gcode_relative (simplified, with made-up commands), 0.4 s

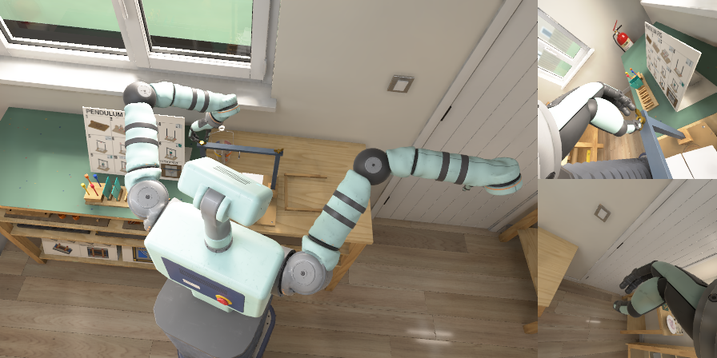R 447 -549 615, 1 0 -100, 99 -12 1, 22, tips 12 22 104, 20 56 105, 5 57 105. L 418 302 364, 0 0 -100, 54 -84 0, 18, tips 13 -24 105, 20 -55 105, 6 -54 105. Base. Camera -322 -206 1486, 52 16 -84, 40 -91 7

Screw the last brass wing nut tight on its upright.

T1 G91 G1 X0.0 Y0.4 Z0.2 A0.0 B0.0 C0.0 S22.3
T2 G91 G1 X-0.6 Y-0.8 Z-3.5 A0.2 B0.1 C43.4 S18.1
